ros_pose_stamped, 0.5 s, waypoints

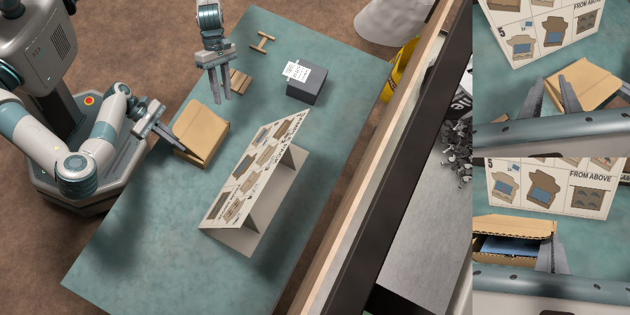R 620 -85 79, 84 -8 -54, -11 -99 -2, 2. L 690 90 163, 36 -49 -79, -50 -82 28, 31. Base. Camera 1051 -663 1539, -16 38 -91, 92 39 1
right_pose: {position: {x: 0.6196, y: -0.0849, z: 0.0792}, orientation: {x: 0.875, y: -0.056, z: 0.481, w: 0.017}}
right_gripper: {position: 0.0021}
left_pose: {position: {x: 0.6896, y: 0.0899, z: 0.1629}, orientation: {x: 0.922, y: -0.216, z: 0.247, w: 0.208}}
left_gripper: {position: 0.0310}
base: {forward: 0.0000, left: 0.0000, turn_left: 0.000}

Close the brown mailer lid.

right_pose: {position: {x: 0.6198, y: -0.0854, z: 0.0791}, orientation: {x: 0.873, y: -0.057, z: 0.484, w: 0.016}}
right_gripper: {position: 0.0039}
left_pose: {position: {x: 0.7025, y: -0.0320, z: 0.1046}, orientation: {x: 0.867, y: -0.328, z: 0.115, w: 0.358}}
left_gripper: {position: 0.0802}
base: {forward: 0.0000, left: 0.0001, turn_left: 0.000}
